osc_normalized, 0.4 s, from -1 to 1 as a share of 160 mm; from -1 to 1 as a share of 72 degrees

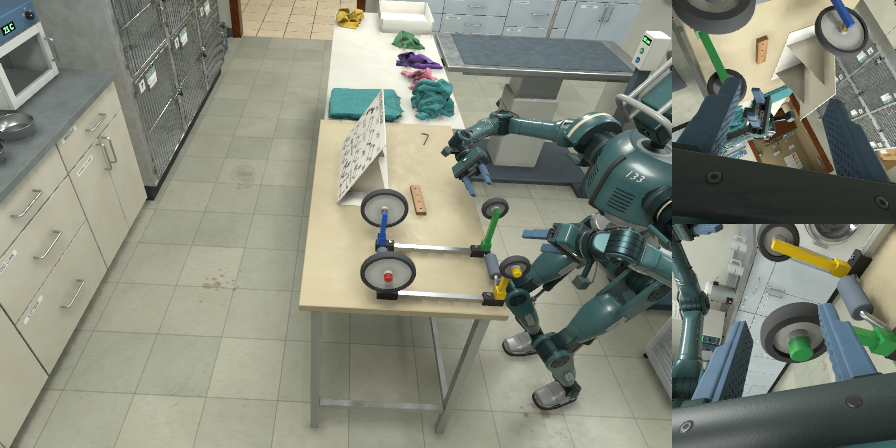R 480 -113 1037, 7 98 -19, 55 -19 -81, 51. L 521 231 1132, 28 -76 -58, 78 -17 60, 63. Base. Camera 1199 917 1882, -19 -73 -66, -98 22 4

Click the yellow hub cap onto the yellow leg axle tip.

[0.149, -0.029, 0.133, -0.116, 0.406, -0.055, -0.05, 0.099, -0.176, 0.037, 0.125, 0.163, 0.240, -0.25, 0.000, 0.000, 0.000]
